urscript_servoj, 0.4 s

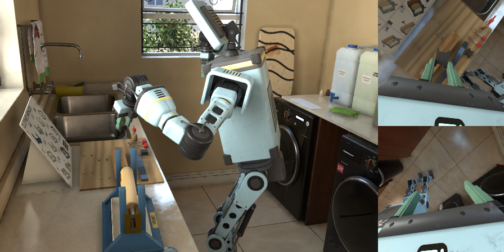R joints 140 86 -85 134 -59 116 -125, 248 -376 293, 0 0 -100, 0 -100 0, 110. L joints 26 73 14 120 90 -90 -4, 411 407 210, 41 -29 -87, -57 -82 1, 30. Torso joints 483. Base. Camera -174 1678 666, 23 -92 -31, -97 -25 3
servoj([2.4408, 1.5079, -1.4774, 2.3370, -1.0236, 2.0207, -2.1800]) # right
rq_move(0) # right
servoj([0.4615, 1.2673, 0.2416, 2.1023, 1.5710, -1.5711, -0.0783]) # left
rq_move(185) # left
set_torso([0.483])
set_base([0.000, 0.000, 0.0000])

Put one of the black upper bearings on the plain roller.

servoj([2.4416, 1.5072, -1.4768, 2.3370, -1.0234, 2.0216, -2.1792]) # right
servoj([0.1468, 1.1520, 0.7544, 2.0780, 1.5179, -1.7725, -0.1060]) # left
rq_move(255) # left
set_base([0.000, 0.000, 0.0001])
